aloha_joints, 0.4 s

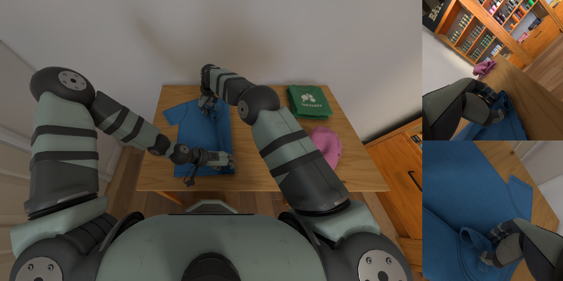R joints 105 -20 16 39 12 -60 -75, 596 0 25, 0 -51 -86, 8 86 -51, 27, tips 12 19 104, 18 59 106, 3 59 105, -11 59 102. L joints 113 18 32 133 -23 17 -93, 305 -57 23, 1 -36 -93, -11 93 -36, 23, tips 12 -22 104, 18 -57 105, 3 -57 105, -10 -57 102. Torso joints 647. Base. Head 0 60. Camera 121 1 563, 50 0 -87, 0 -100 0
[1.967, 0.322, 0.560, 2.318, -0.397, 0.288, -1.621, 0.28, 0.012, -0.022, 0.104, 0.018, -0.057, 0.105, 0.003, -0.057, 0.105, -0.010, -0.057, 0.102, 1.839, -0.343, 0.285, 0.687, 0.216, -1.040, -1.304, 0.34, 0.012, 0.019, 0.104, 0.018, 0.059, 0.106, 0.003, 0.059, 0.105, -0.011, 0.059, 0.102, 0.647, 0.000, 0.000, 0.000, 0.001, 1.049]

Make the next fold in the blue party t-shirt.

[2.050, 0.263, 0.573, 2.327, -0.307, 0.301, -1.499, 0.03, 0.013, -0.038, 0.100, 0.018, -0.051, 0.103, 0.003, -0.054, 0.104, -0.010, -0.053, 0.102, 1.857, -0.292, 0.365, 0.747, 0.189, -0.970, -1.293, 0.32, 0.012, 0.020, 0.104, 0.018, 0.059, 0.106, 0.003, 0.059, 0.105, -0.011, 0.059, 0.102, 0.647, 0.000, 0.000, 0.000, 0.001, 1.049]
